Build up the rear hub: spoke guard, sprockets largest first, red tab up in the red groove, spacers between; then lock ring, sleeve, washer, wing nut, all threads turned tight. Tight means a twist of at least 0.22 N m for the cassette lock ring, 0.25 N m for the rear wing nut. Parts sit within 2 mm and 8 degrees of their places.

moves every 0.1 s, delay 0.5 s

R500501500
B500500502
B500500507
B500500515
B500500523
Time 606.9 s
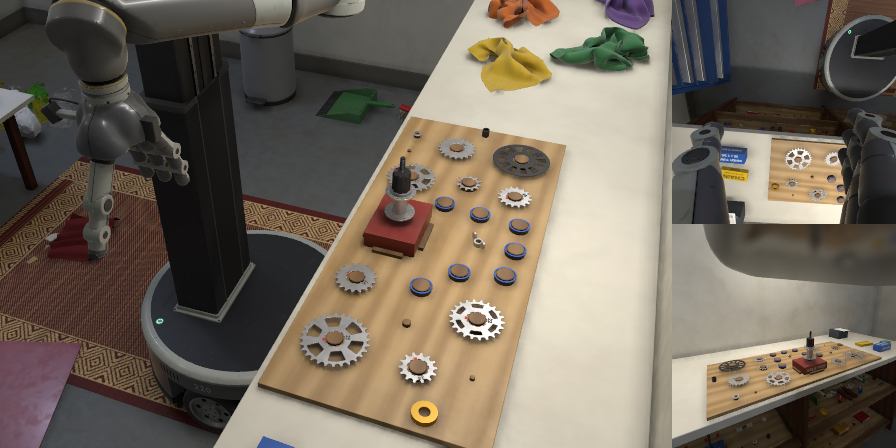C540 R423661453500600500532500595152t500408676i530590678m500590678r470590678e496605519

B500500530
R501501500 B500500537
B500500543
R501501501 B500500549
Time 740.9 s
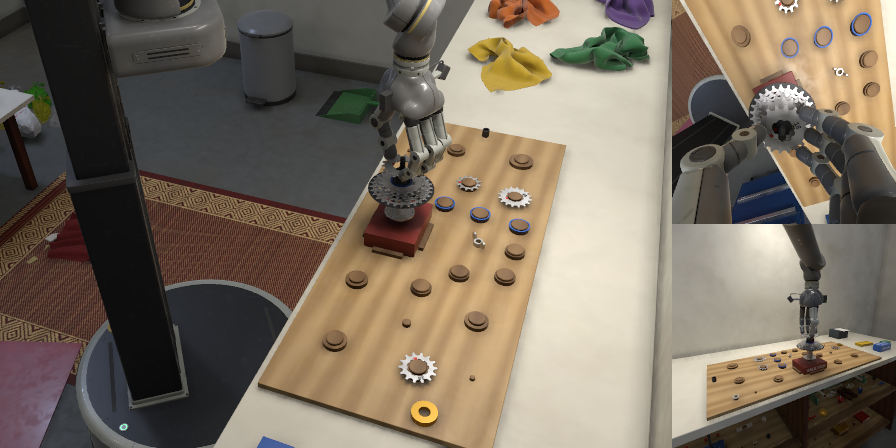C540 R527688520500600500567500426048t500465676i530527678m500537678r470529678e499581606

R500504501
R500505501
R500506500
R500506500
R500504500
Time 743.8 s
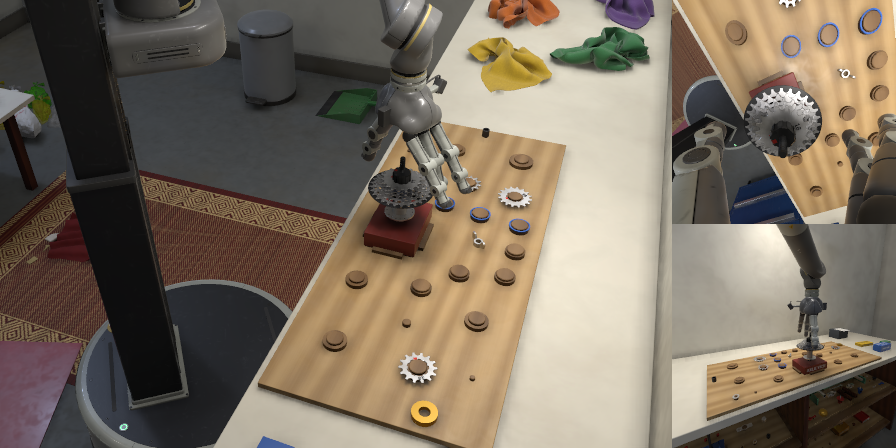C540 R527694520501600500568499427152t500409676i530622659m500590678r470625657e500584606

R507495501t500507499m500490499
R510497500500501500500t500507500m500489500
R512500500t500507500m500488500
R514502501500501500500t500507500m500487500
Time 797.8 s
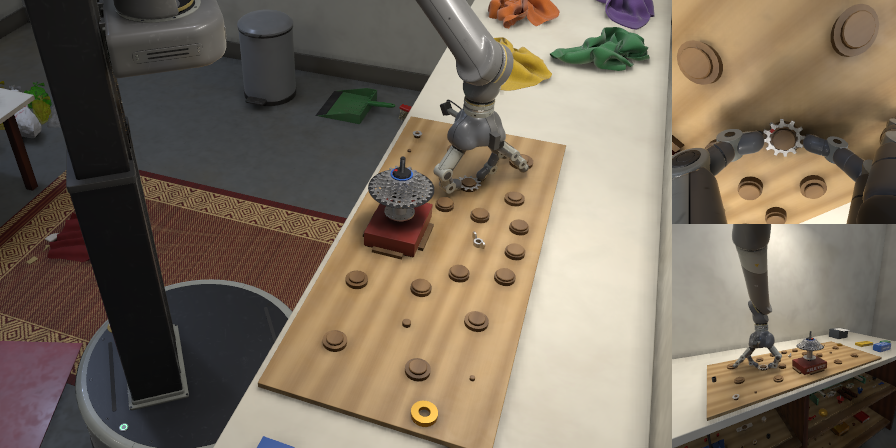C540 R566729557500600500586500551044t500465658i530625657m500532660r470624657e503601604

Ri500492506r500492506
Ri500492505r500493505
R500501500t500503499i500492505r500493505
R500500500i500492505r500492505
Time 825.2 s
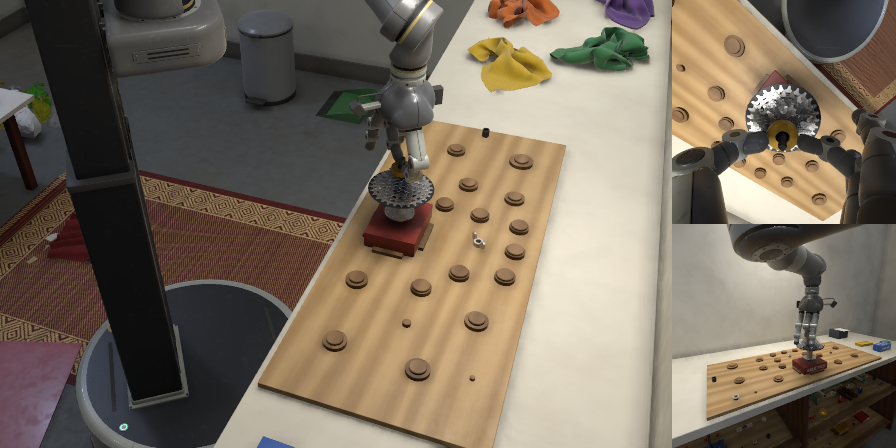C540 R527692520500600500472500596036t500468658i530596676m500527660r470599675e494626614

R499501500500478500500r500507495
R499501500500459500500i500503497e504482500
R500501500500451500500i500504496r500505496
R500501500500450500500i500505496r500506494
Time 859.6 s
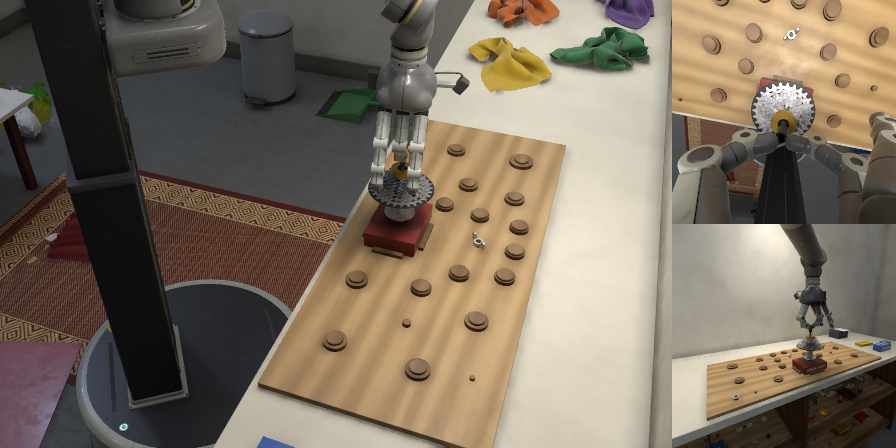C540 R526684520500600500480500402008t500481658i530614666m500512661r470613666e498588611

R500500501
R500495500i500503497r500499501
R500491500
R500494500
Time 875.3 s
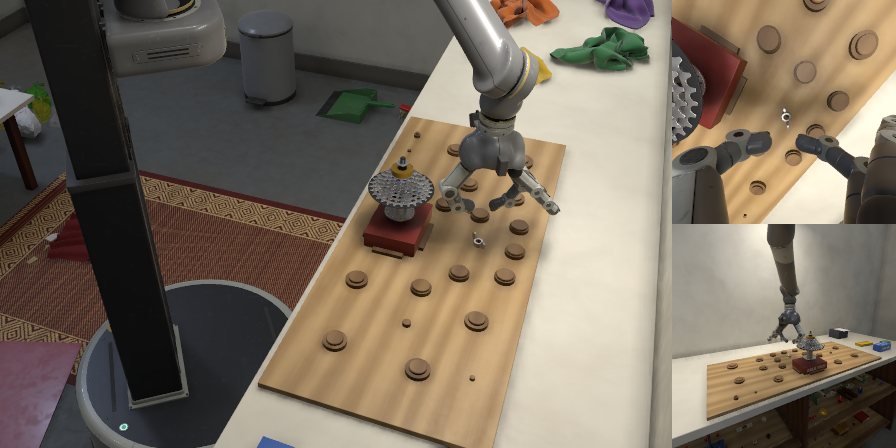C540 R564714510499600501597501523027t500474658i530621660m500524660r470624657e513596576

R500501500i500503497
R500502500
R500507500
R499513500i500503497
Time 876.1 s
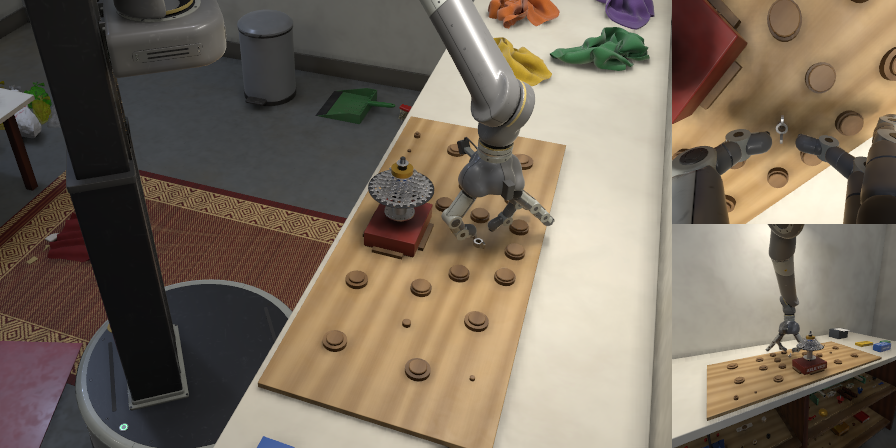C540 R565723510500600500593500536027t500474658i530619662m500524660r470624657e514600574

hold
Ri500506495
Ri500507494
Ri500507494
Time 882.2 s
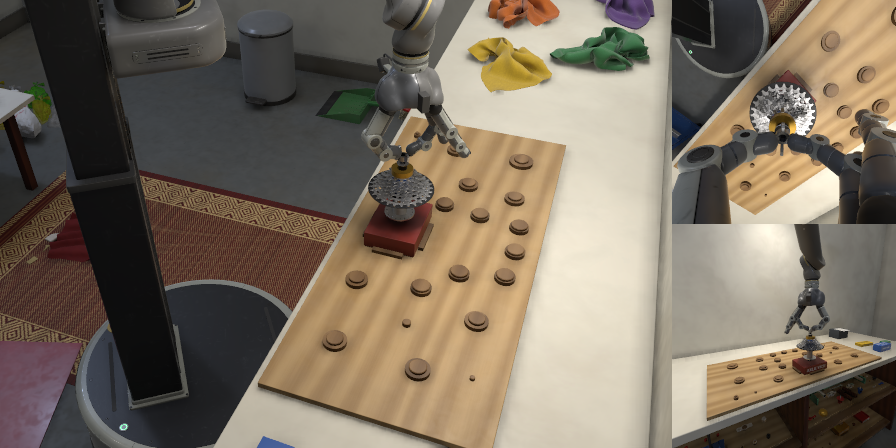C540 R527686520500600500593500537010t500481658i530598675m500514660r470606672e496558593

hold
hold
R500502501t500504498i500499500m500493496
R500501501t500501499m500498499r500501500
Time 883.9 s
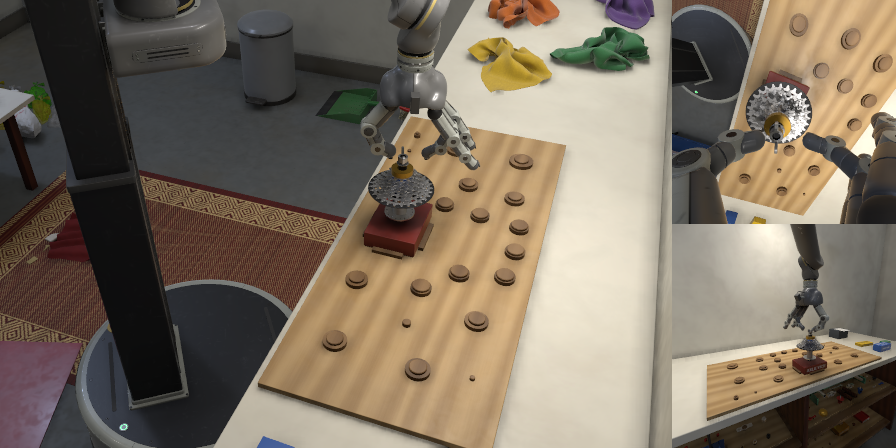C540 R529685520500600500600500496061t500458667i530618663m500542673r470613667e497564597

R504500501
R504499501
R504499502
R506500508
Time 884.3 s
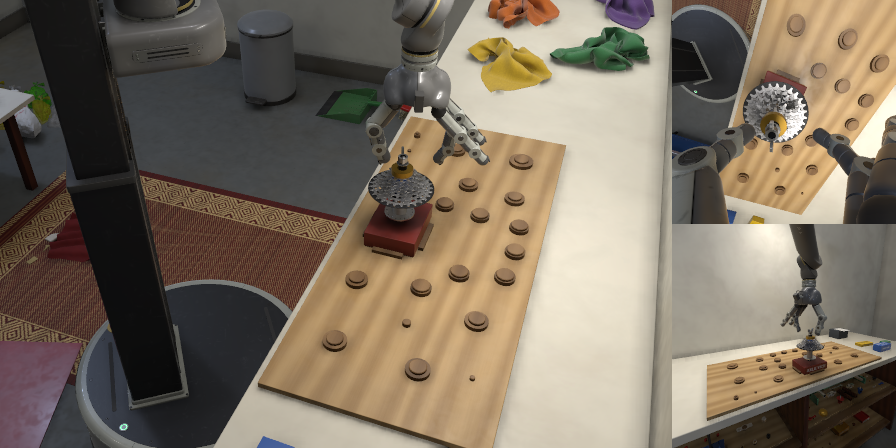C540 R531685520500600500600500496076t500449676i530624658m500549678r470624658e497564597

R508501514e496504511
R512501514
R516501511
R518502503
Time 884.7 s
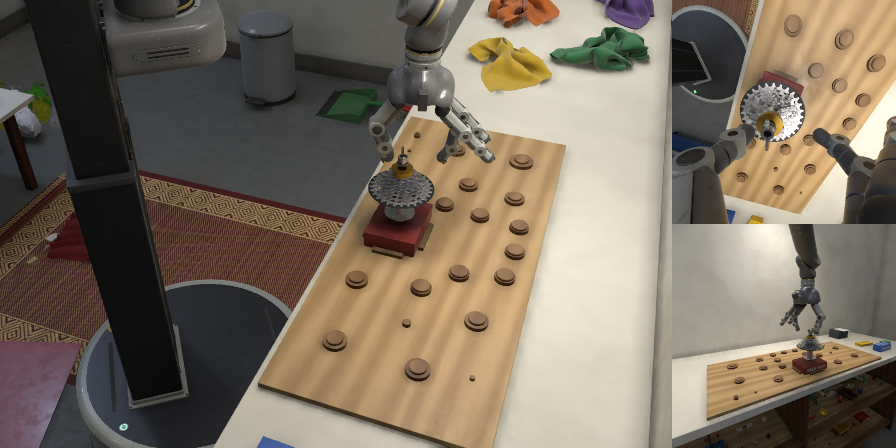C540 R533684520500600500600500496076t500449676i530625657m500549678r470625657e497564597

R519502497
R516501491t500503500
R512501487
R506501483t500504500e508504487
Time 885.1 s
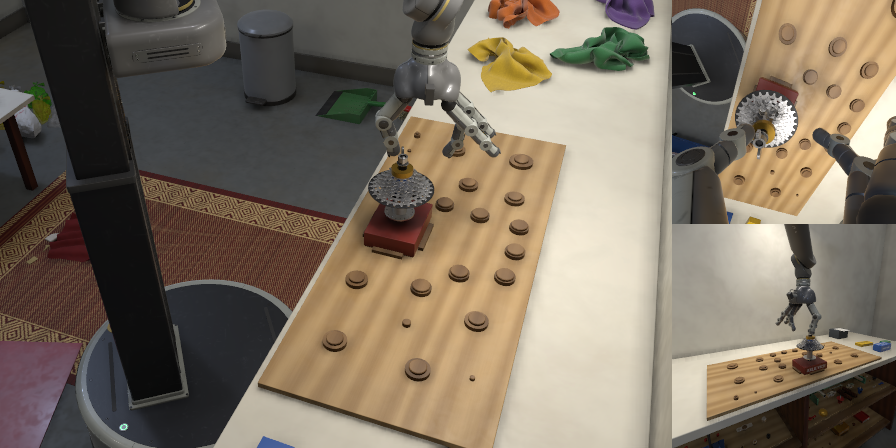C540 R537684525500600499600500496077t500448676i530625657m500549678r470625657e496566601

R500501481e507503488
R493501482
R487501485t500501500
R482501490
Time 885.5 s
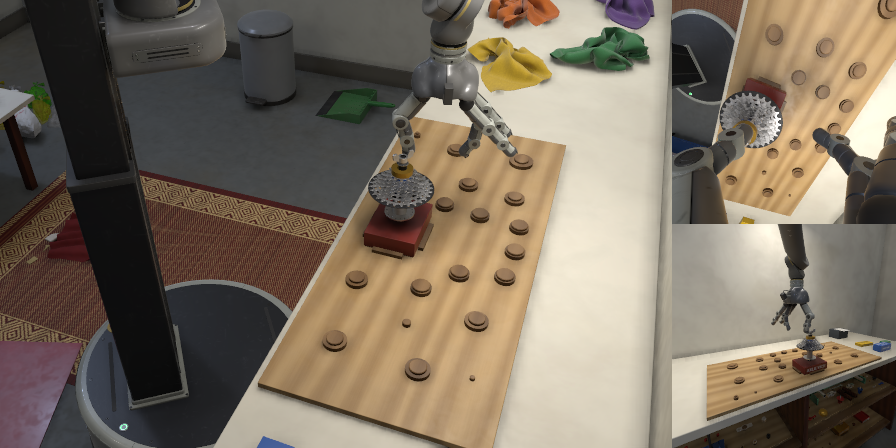C540 R544684523500600500600500496078t500447676i530625657m500549678r470625657e499568596

R480502497t500498500
R481502505
R483501511t500496501
R488501515t500495501e492497513
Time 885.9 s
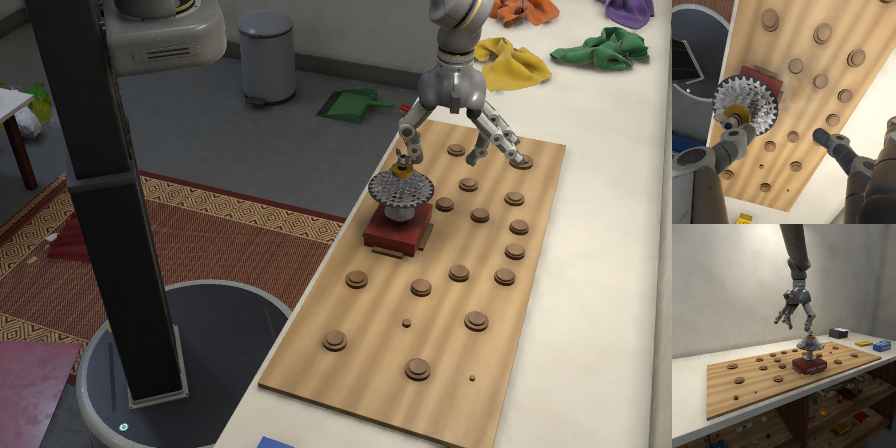C540 R544684516500600500600500496074t500452676i530625657m500549678r470625657e502569592

R494501519t500494501e491499516
R501502520t500495500e492500515
R507501519e494501513
R513501515e498503507
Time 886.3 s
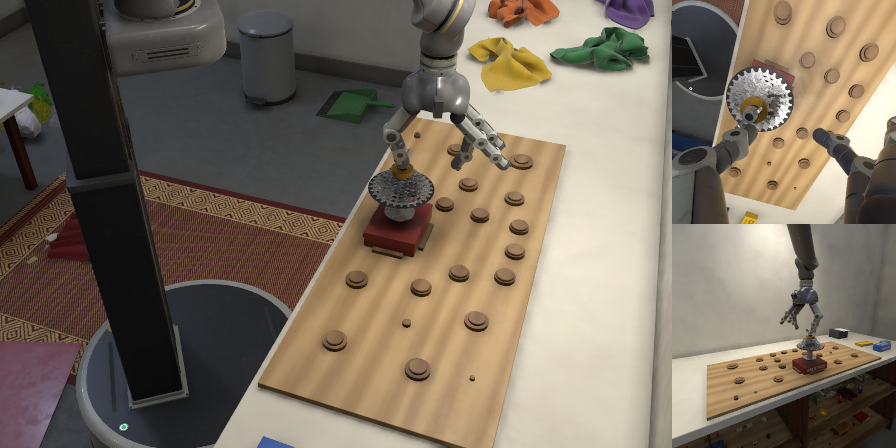C540 R536684515500600500600500496072t500453676i530625657m500549678r470625657e499565593

R517501509e501505503
R519502502t500502500e504507498
R519501496t500504500e506506494
R515501490t500505499e508505489
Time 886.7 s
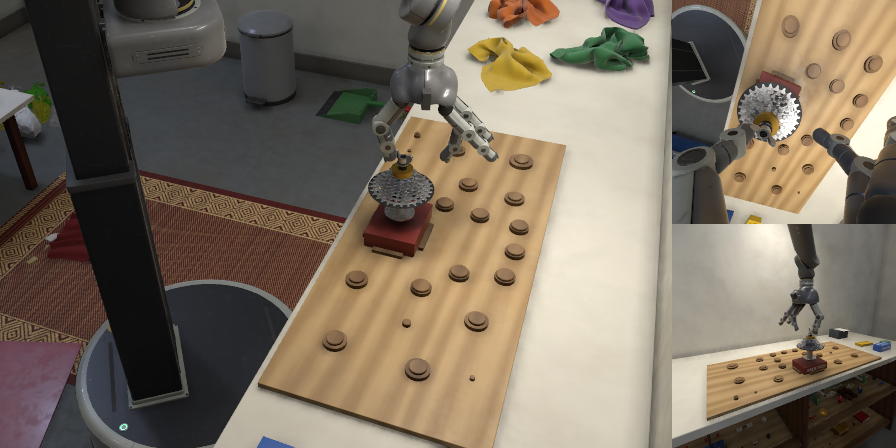C540 R534684522500600500600500497078t500447676i530625657m500549678r470625657e496565600

R511501485t500506499e509504487
R504501482t500506499
R498501481t500505500
R491501482
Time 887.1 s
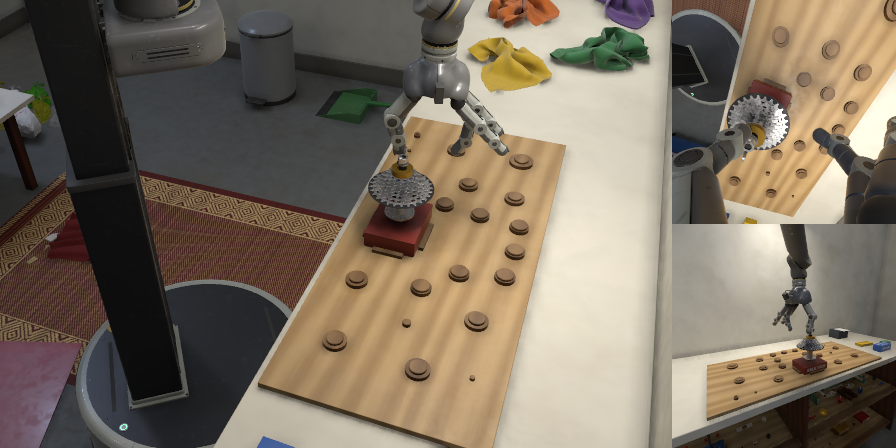C540 R541684525500600500600500496081t500445676i530625657m500549678r470625657e498568599

R487501486
R490502492t500499500
Rt500497500
hold
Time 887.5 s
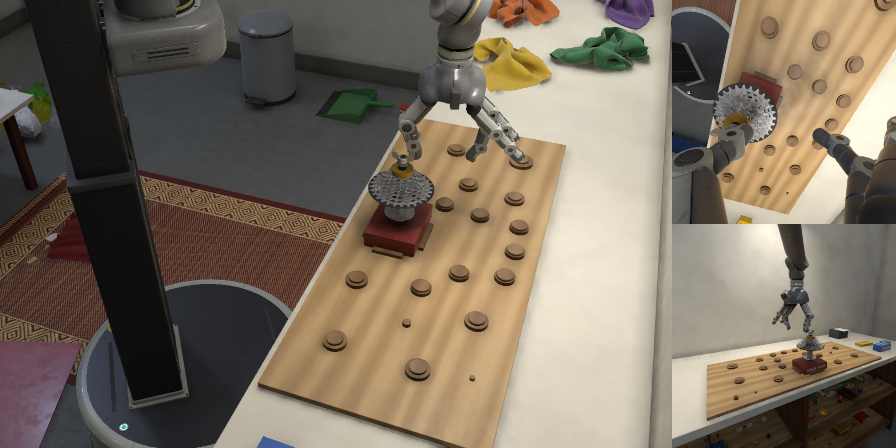C540 R545684519500600500600500496075t500450675i530625657m500549678r470625657e501569594

Rt500495501
hold
R493501501t500494501
R485501501
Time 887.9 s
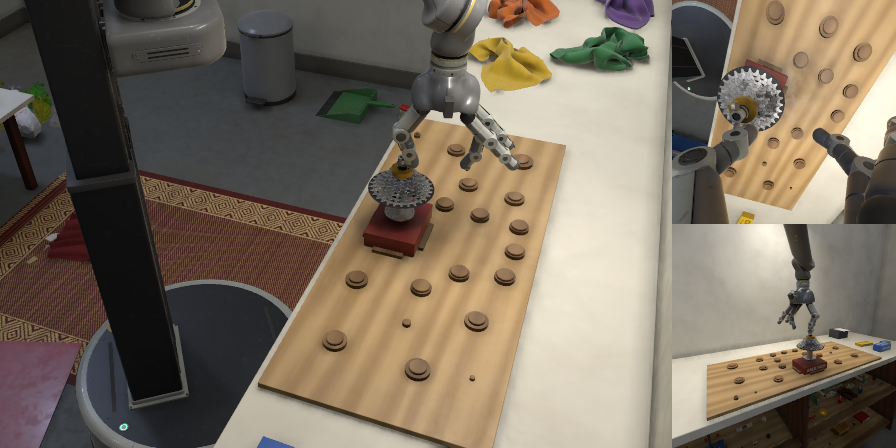C540 R542684514500600500600500496072t500454675i530625657m500549678r470625657e502568591

R482501504t500495500
R483501510t500495500e492494511
R488501516e492498514
R494501519
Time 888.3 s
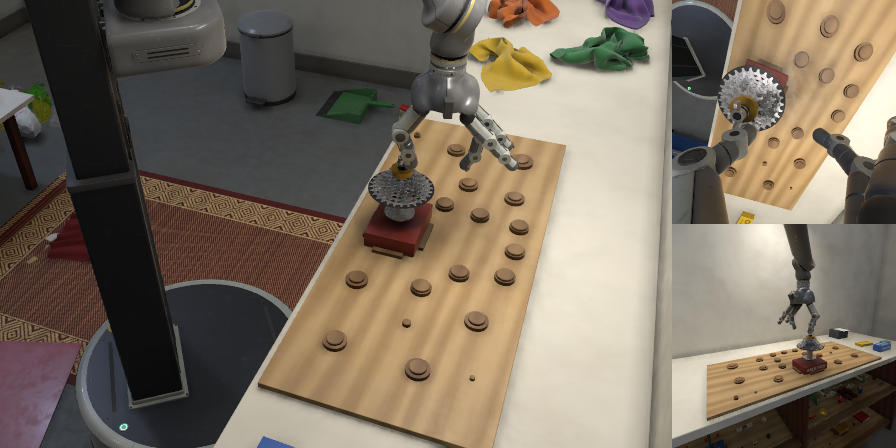C540 R541684514500600500600500496074t500452676i530625657m500549678r470625657e501568591

R501501519
R508501518
R513501514t500501500
R517501509t500503500
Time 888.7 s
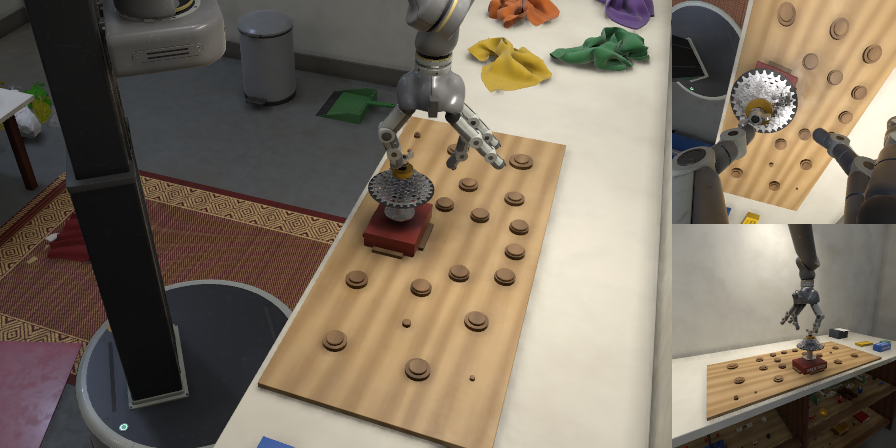C540 R534684516500600500600500496077t500449676i530625657m500549678r470625657e499565595

R519501502
R519502496t500505499
R515502490t500506499e508507491
R511501485t500506499e508506489
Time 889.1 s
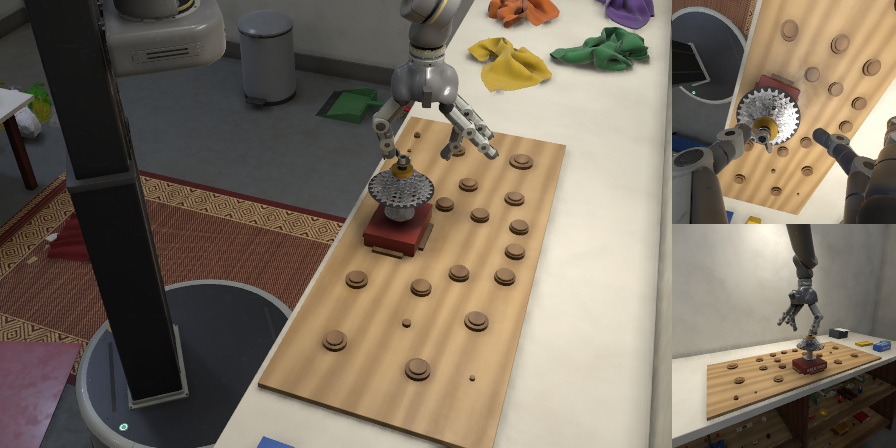C540 R535684524500600500600500497081t500445676i530625657m500549678r470625657e496565600

R505501482t500506500e508503487
R499501481e506500487
R492501482
R486501486
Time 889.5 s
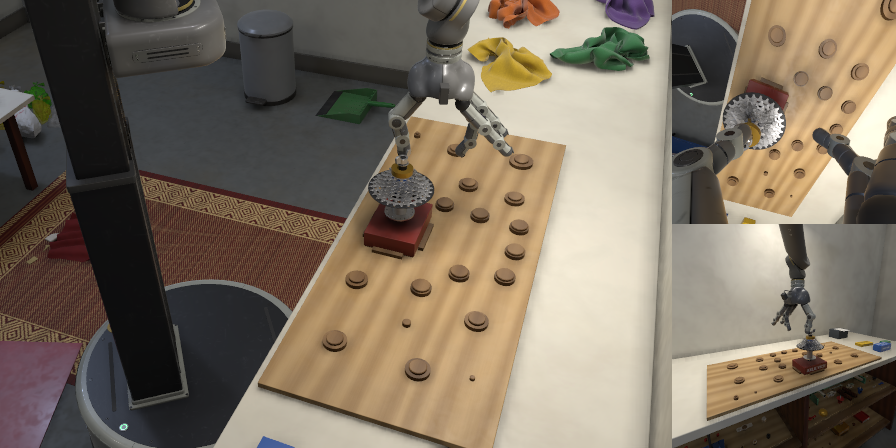C540 R543684524500600500600500496080t500445676i530625657m500549678r470625657e499569598

R482501492t500499500
R480501499t500497500
R481501506t500496500
R484501512t500495501
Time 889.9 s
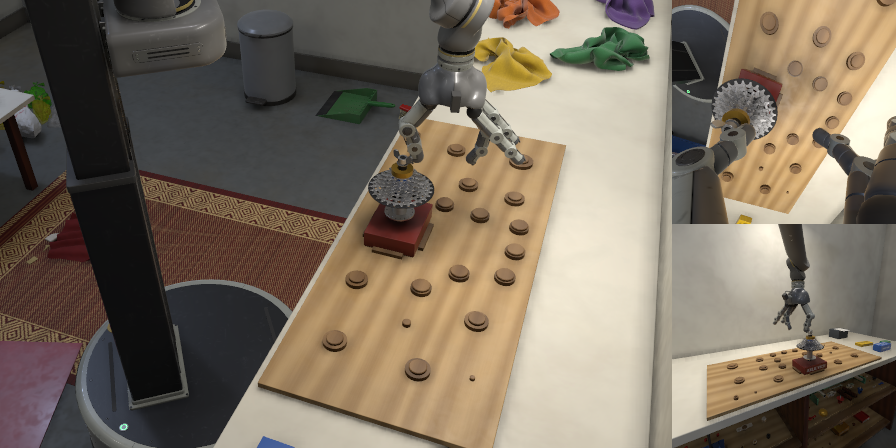C540 R545684517500600500600500496073t500452676i530625657m500549678r470625657e502569592

R490501516t500494501e492497515
R496501519e492500516
R503502520t500495500
R509501519
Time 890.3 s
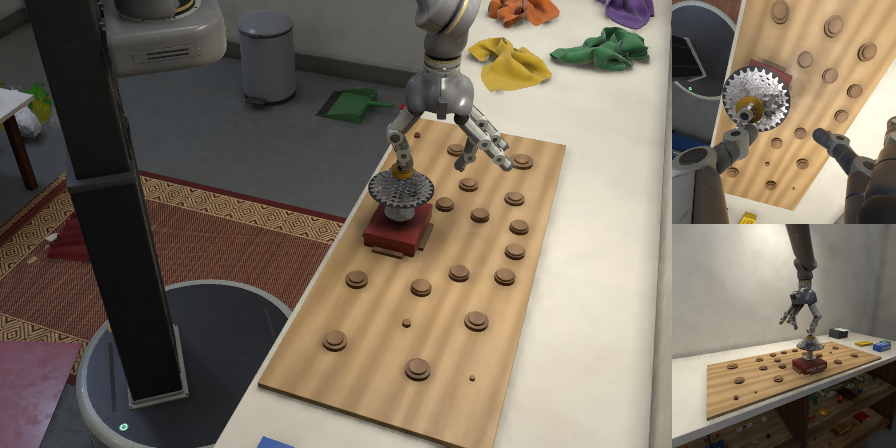C540 R537684514500600500600500496071t500454675i530625657m500549678r470625657e500566592

R514501514
R518501508
R519502501t500503500
R518502495
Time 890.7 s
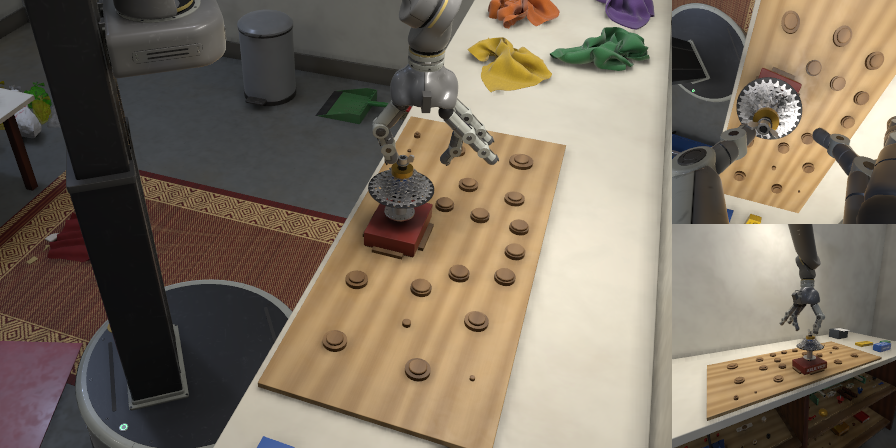C540 R533684520500600500600500497077t500449676i530625657m500549678r470625657e497565598

R515501489t500505500
R510500484t500506500e509505487
R503501481t500506499e508504488
R497501480t500505499e506500488
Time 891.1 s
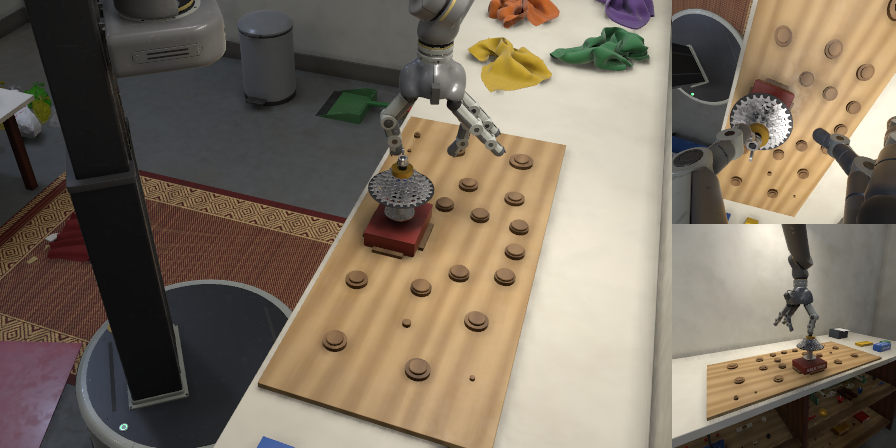C540 R540684525500600500600500496081t500444676i530625657m500549678r470625657e497567599

R490501483e503497490
R484501487
R481501494
R481501500t500498501
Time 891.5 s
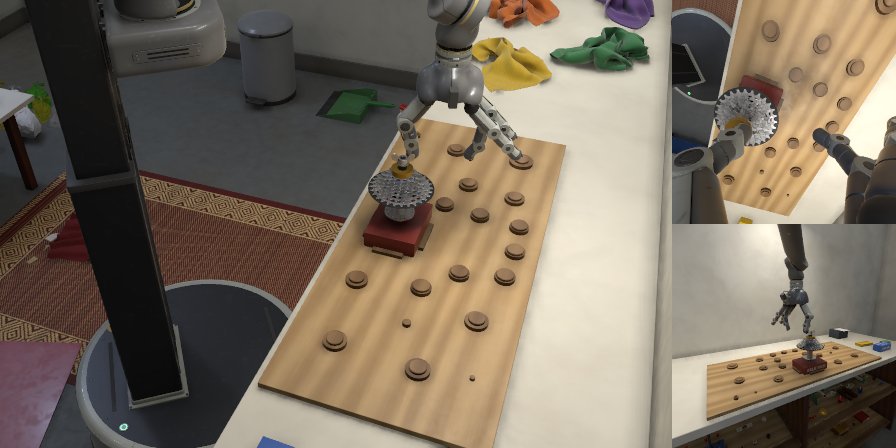C540 R545684520500600500600500496078t500448676i530625657m500549678r470625657e501570595

R482501507t500496501
R485501513t500495501
R491502518t500494501
R497502520e492500516
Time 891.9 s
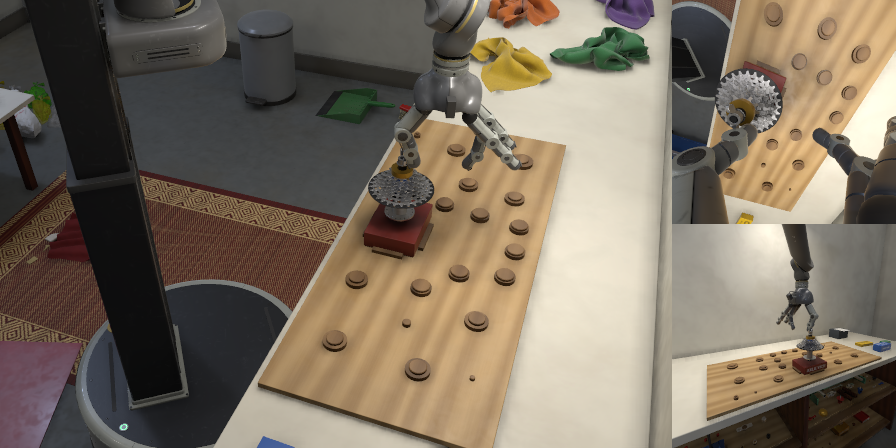C540 R541684514500600500600500496072t500454675i530625657m500549678r470625657e501568591

R504501520t500495500e494504515
R510501518
Rt500499500
R501501502t500502500
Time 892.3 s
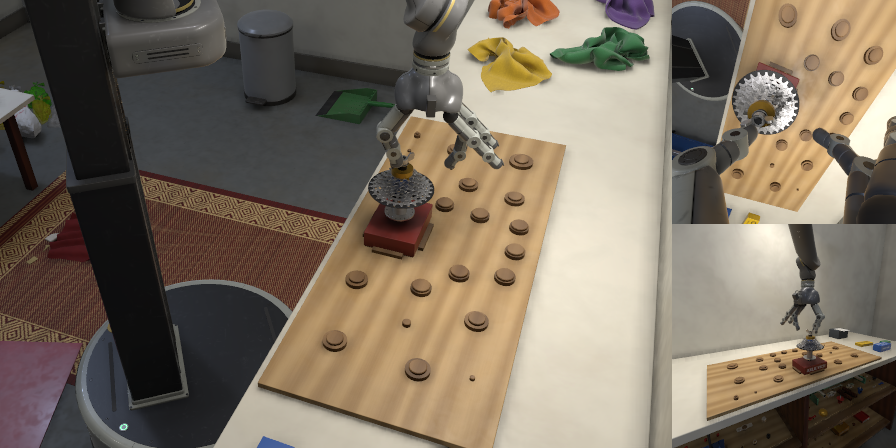C540 R534684517500600500600500496073t500452676i530625657m500549678r470625657e498565595

R495501494
R493501489t500504500
R495501490
R498501496
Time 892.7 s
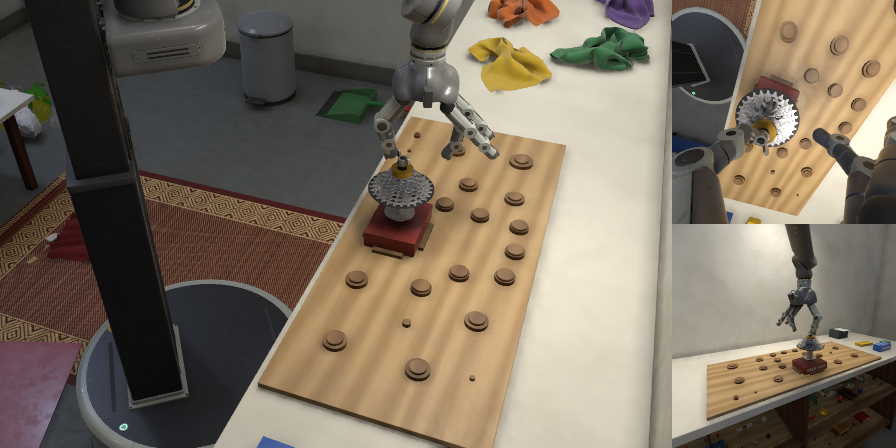C540 R536684524500600500600500497080t500445676i530625657m500549678r470625657e496566600

R499501500
hold
Rt500502500m500498500
R499502500t500505497m500495496
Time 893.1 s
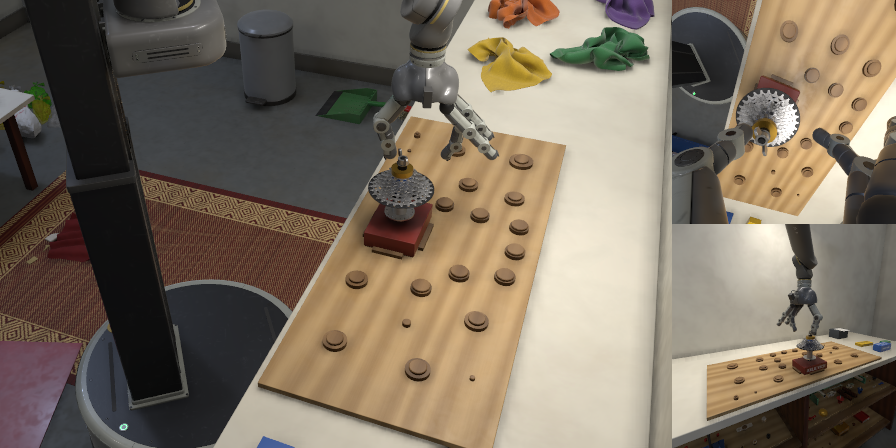C540 R534684521500600500600500496078t500447676i530625657m500549678r470625657e497565598

R497502500
R496503500t500505495m500494493
R497503500t500505493m500496493
R497503500t500504493m500496493
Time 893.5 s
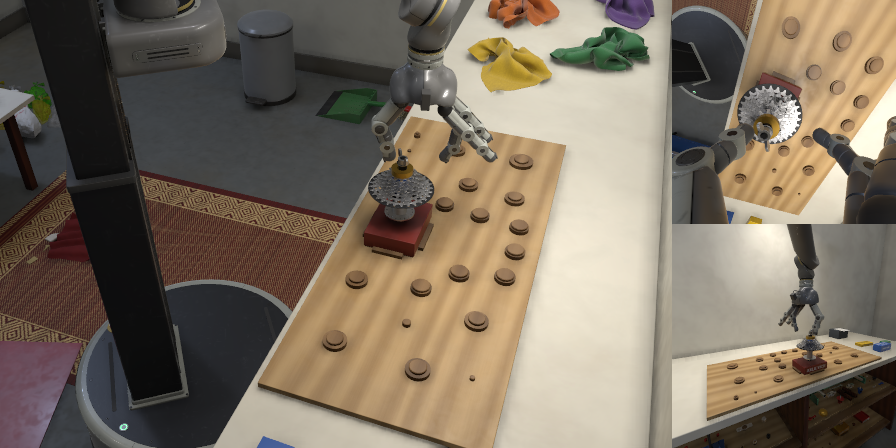C540 R533684521500600500600500496077t500449676i530625657m500549678r470625657e497565598

R497503500t500504492m500496492
R497502500t500504494m500496493
R497502500t500503495m500496493
R496503500t500502497m500496496
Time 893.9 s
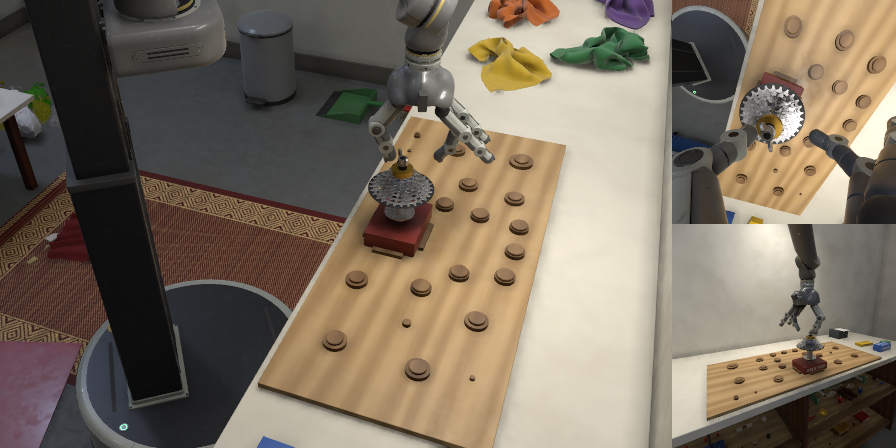C540 R532685521500600500600500496062t500455671i530625657m500541671r470625657e497565597

R496503500t500501497m500496498
R496503500t500502496m500496499
R497503500t500503497m500495499
R497502500t500503499m500495500
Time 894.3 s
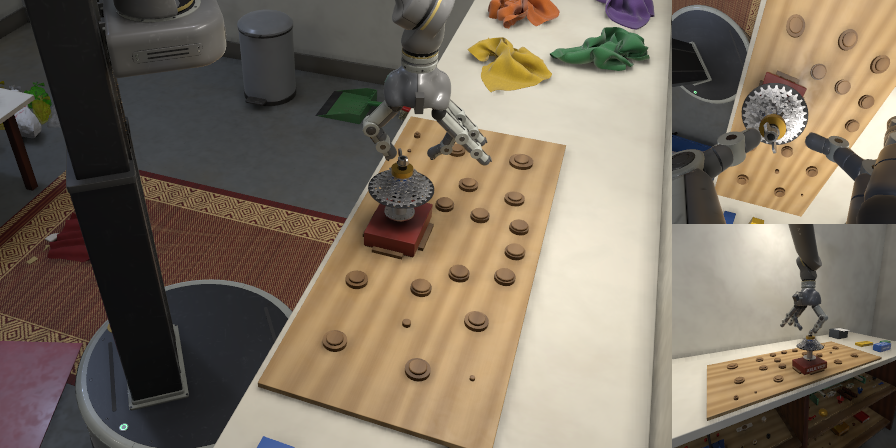C540 R531686520500600500600500496051t500461663i530625657m500535662r470625657e497565597

R497502500t500503500m500495500
R497503500t500503500m500495500
R496503500m500495500
Rt500506500m500495500
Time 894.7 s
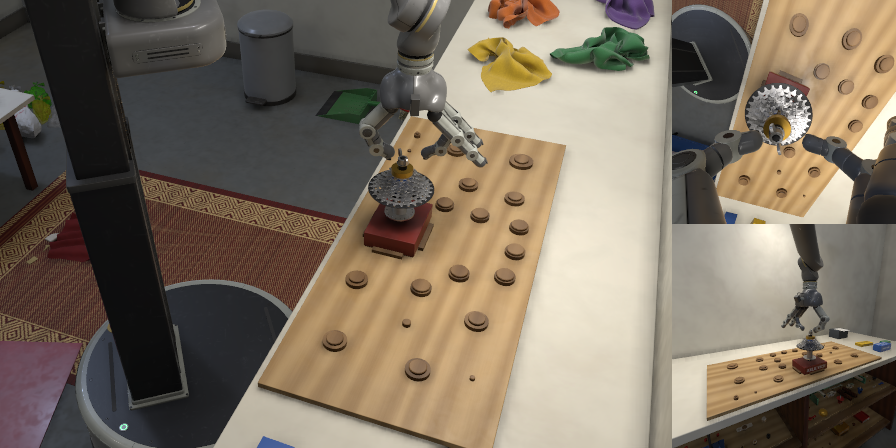C540 R529687520500600500600500496044t500463658i530625657m500531660r470625657e497565597

Rm500495500
Rt500505500m500495500
Rt500504500m500495500
Rt500504500m500495500
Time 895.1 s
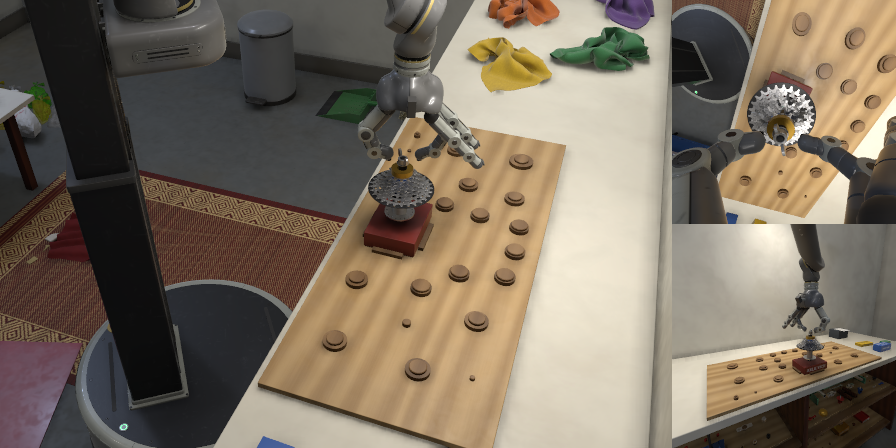C540 R527688520500600500600500496035t500467658i530625657m500525660r470625657e497564597

R500501500500501500500t500504500m500495500
R500501500500515500500t500505500m500495500e501508506
R500501500500534500500t500505500m500495500
R500502500500545500500t500505500m500495500e502522515
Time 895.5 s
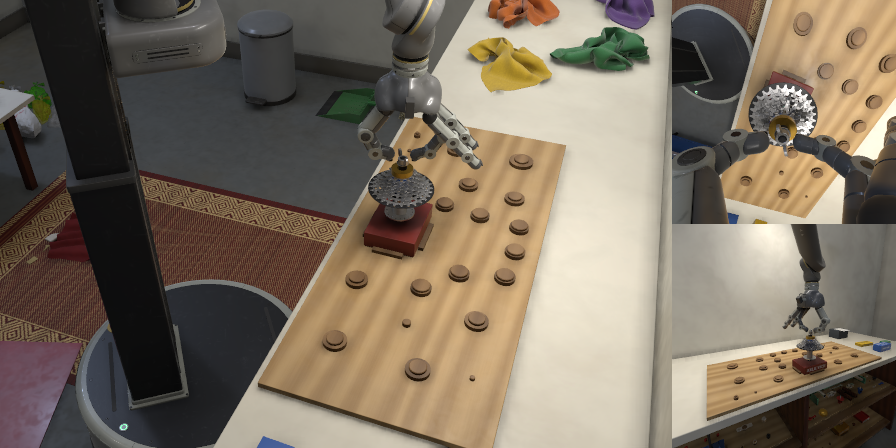C540 R527688520500600500600500496024t500472658i530625657m500519660r470625657e497564597

R499502500500548500500t500505500m500499500
R498502500500548500500t500501499m500499499e501523513
R498502500500547500500t500505497i500496503m500491495r500498502
R499502500500547500500t500509495i500493506m500484491r500494505e501523511
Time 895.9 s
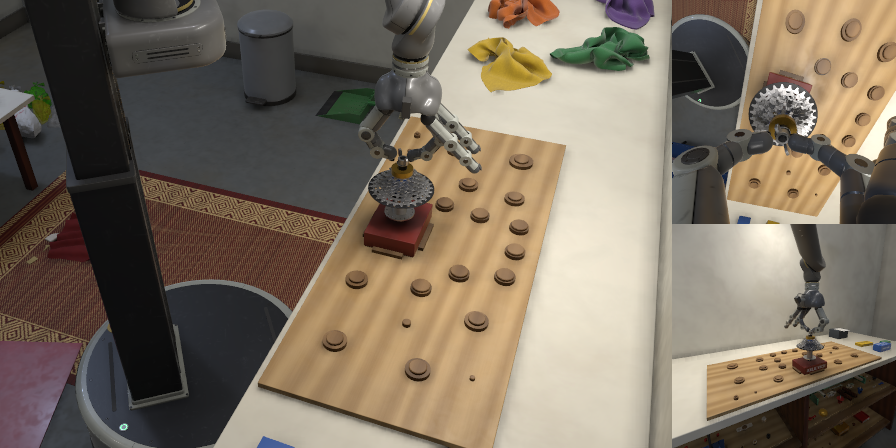C540 R527687520500600500596500471015t500476658i530625657m500514660r470625657e498568599

R499502500500548500500t500511493i500493506m500479488r500491507
R498502501500548500500i500492506r500492507
R498502501500548500500t500512493i500492506r500492506e500524508
R499501502500548500500i500492506r500492506
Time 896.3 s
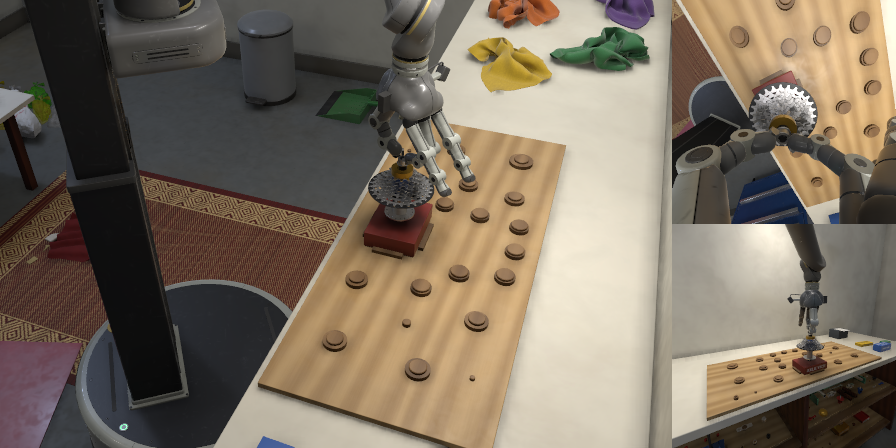C540 R527687520500600500551500414013t500478658i530624658m500515660r470624657e498578605

R499501502500548500500i500492505r500492505
R499502502500548500500i500492505r500492505e498525508
R499502502500549500500i500492505r500493504
R499502502500549500500i500492505r500492504
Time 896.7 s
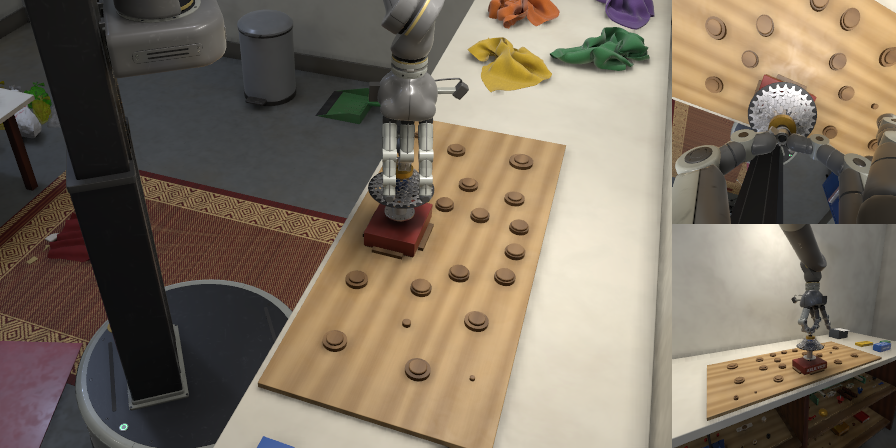C540 R527688519500600500480500402012t500479658i530615665m500514660r470615665e499589609

R499502502500548500500i500492504e498523504
R500502502500535500500i500495502r500494503
R500502502500516500500i500497501r500494503
Ri500496501
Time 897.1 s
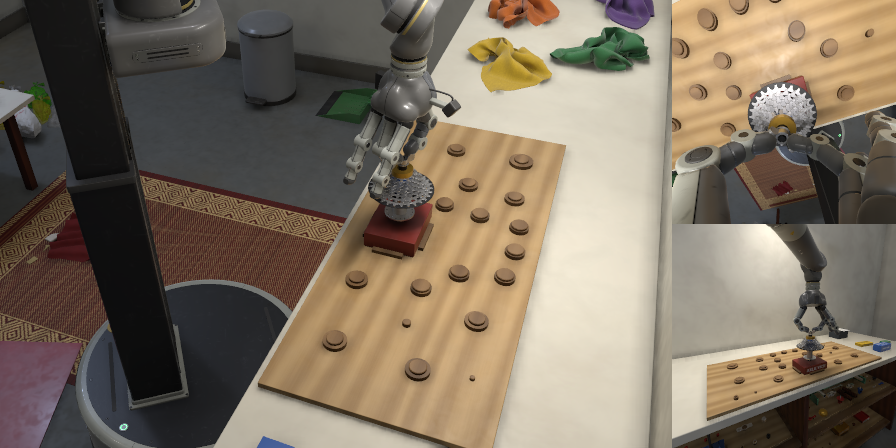C540 R526687519500600500419500441012t500479658i530605671m500514660r470606671e498599612

hold
Rt500511494m500481489
Rt500505498i500501500m500491496r500500499
Rt500499500i500503499m500500501r500501499
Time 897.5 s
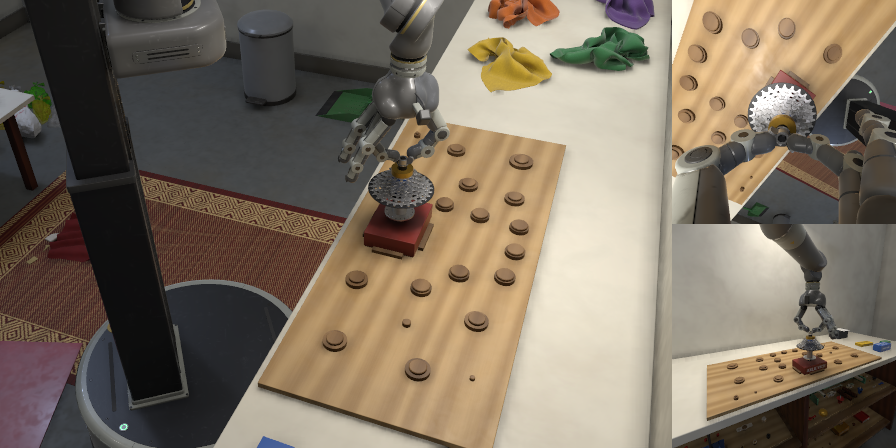C540 R526687520500600500401500484012t500479658i530598675m500514661r470598675e497606614

Rt500498500m500502500
R500502501t500497500m500503500
Rt500496500m500504500r500501500
Rt500490501i500511494m500512499r500510495
Rt500483501i500516491m500522498r500516491
Rt500483508i500516490m500524508r500516490
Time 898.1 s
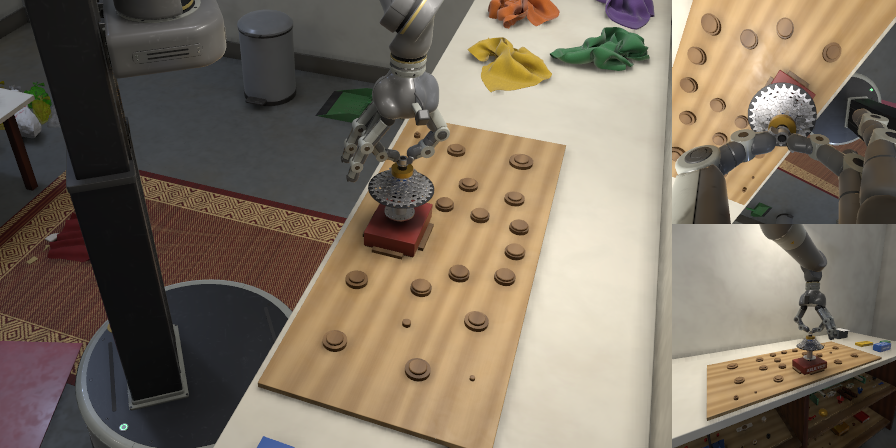C540 R526687520500600500401500485013t500478659i530596675m500514661r470595676e497606614

Ri500515490m500516509r500516489
Ri500512491m500507508r500512491
Ri500509493r500509493
Ri500506495r500506495
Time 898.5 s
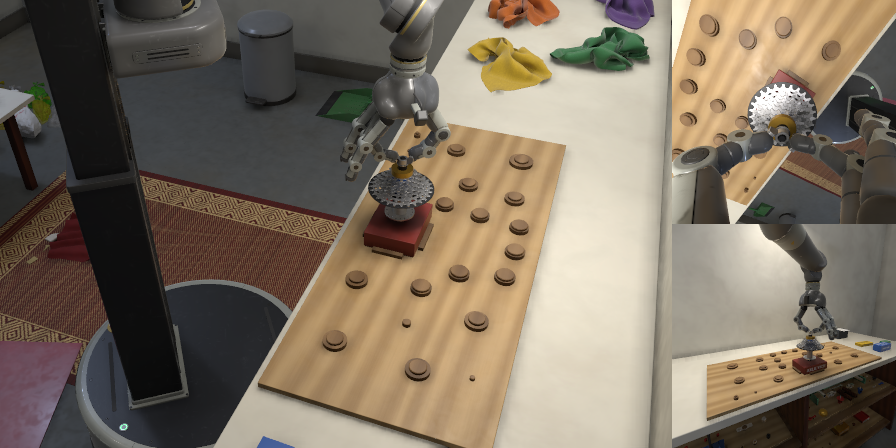C540 R526688520500600500401500486026t500472659i530601673m500522660r470601673e497606614

Rt500499501i500504497m500499500r500504497
Rt500501500r500503498
Rt500501499
R500500501
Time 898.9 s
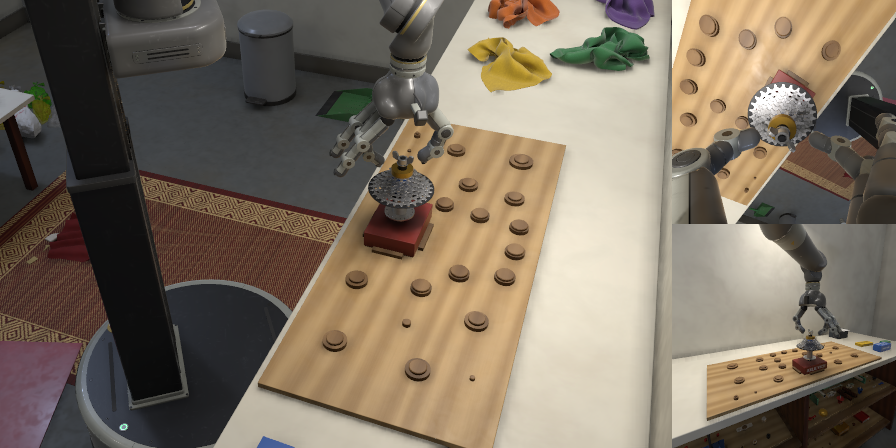C540 R526688520500600500401500486061t500457666i530619661m500542669r470619661e497606614

R500498501
R500496500
R500493500
R500490500
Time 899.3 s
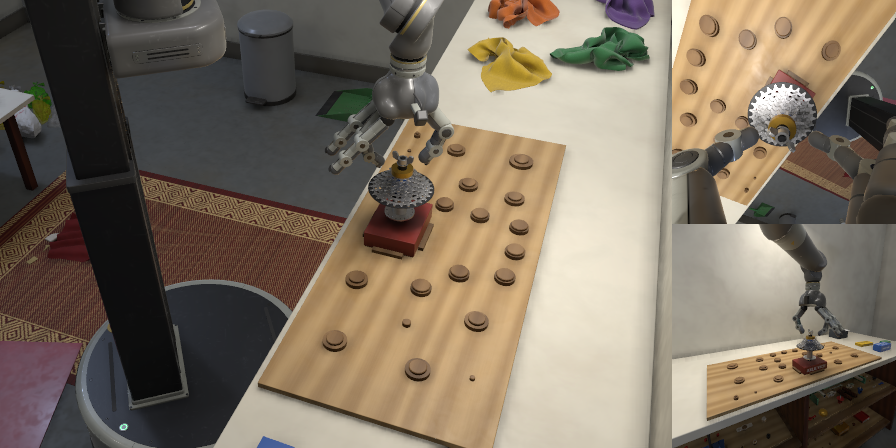C540 R526688520500600500401500486061t500456668i530625657m500541669r470624657e497606614

R500482501
R500473501
R503464499e499474498
R508459498e500473495
